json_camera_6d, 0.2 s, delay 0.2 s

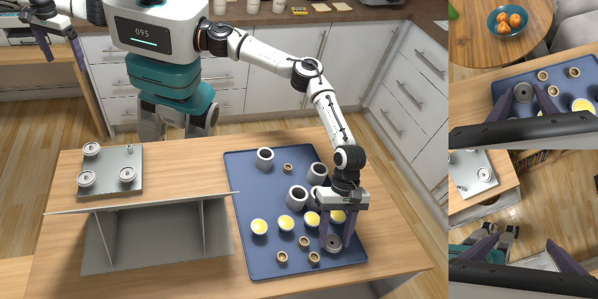R -556 -307 1040, -4 66 75, -93 -29 20, 128. L 312 262 844, -2 93 36, -100 0 -5, 58. Base. Camera 837, 5 -66 -75
{"right": {"position": [-0.556, -0.307, 1.040], "rotation": [-0.354, 0.693, -0.628, -0.934, -0.294, 0.203], "gripper": 0.128}, "left": {"position": [0.312, 0.262, 0.844], "rotation": [0.047, 0.365, -0.930, -0.999, -0.004, -0.052], "gripper": 0.058}, "base": [0.000, 0.000, 0.000]}

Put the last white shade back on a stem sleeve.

{"right": {"position": [-0.556, -0.307, 1.040], "rotation": [-0.354, 0.693, -0.628, -0.934, -0.294, 0.203], "gripper": 0.128}, "left": {"position": [0.256, 0.201, 0.822], "rotation": [0.041, 0.368, -0.929, -0.999, -0.013, -0.050], "gripper": 0.048}, "base": [0.000, 0.000, 0.000]}
